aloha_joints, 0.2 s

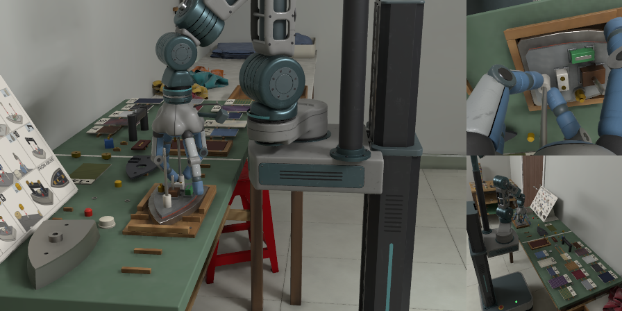R joints -71 38 -9 147 2 42 -4, 299 266 59, 2 -2 -100, 81 58 1, 10, tips 0 -15 157, 97 0 156, 0 15 157, -98 0 155. Torso joints 581. Base. Camera -12 1470 493, 15 -94 -31, -99 -15 -2
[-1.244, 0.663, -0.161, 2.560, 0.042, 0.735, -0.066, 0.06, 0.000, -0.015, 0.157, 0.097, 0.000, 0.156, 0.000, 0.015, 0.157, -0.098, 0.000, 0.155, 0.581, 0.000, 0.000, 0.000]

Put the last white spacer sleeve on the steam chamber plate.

[-1.244, 0.663, -0.161, 2.560, 0.043, 0.736, -0.066, 0.08, 0.000, -0.017, 0.157, 0.097, 0.000, 0.156, 0.000, 0.017, 0.157, -0.097, 0.000, 0.155, 0.581, 0.000, 0.000, 0.000]
